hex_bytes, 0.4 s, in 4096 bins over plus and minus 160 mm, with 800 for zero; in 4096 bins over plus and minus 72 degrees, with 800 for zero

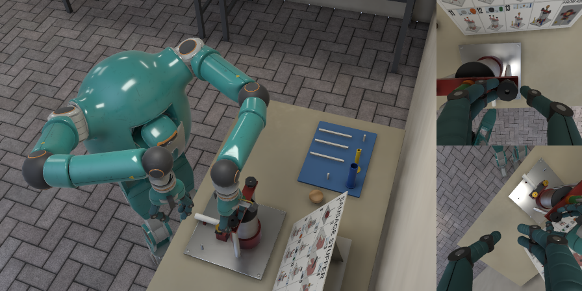R -225 1112 689, -1 100 1, 93 0 37, 27, tips 0 -22 145, 12 22 147, -12 21 147. L -78 1238 736, 1 100 0, -47 0 -89, 35, tips 0 27 146, 12 -25 146, -12 -26 147. Base. Camera 1463, -7 77 63, 100 10 0

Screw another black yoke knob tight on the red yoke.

800800800800800800C8980080080080080080080080080081C7E27FE7FA801258B96800800800800800800800800800800800800
